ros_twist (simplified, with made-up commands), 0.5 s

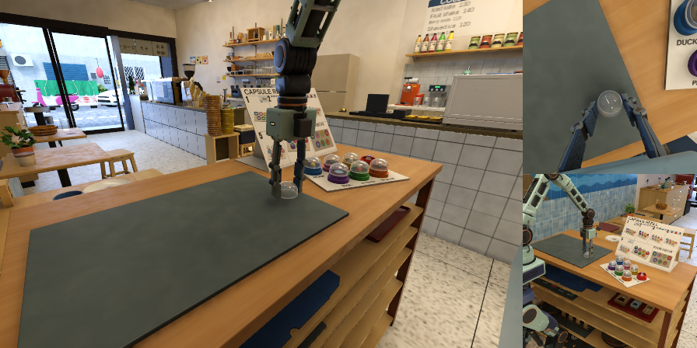R 483 -98 45, 1 0 -100, -20 -98 0, 51. Base. Camera 135 304 272, 69 -63 -35, -67 -74 1

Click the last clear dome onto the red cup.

twist: {linear: {x: -0.004, y: -0.134, z: 0.109}, angular: {x: 0.00, y: 0.01, z: -0.25}}
gripper: {position: 0.047}
cmd_vel: {linear: {x: 0.000, y: 0.000}, angular: {z: 0.000}}
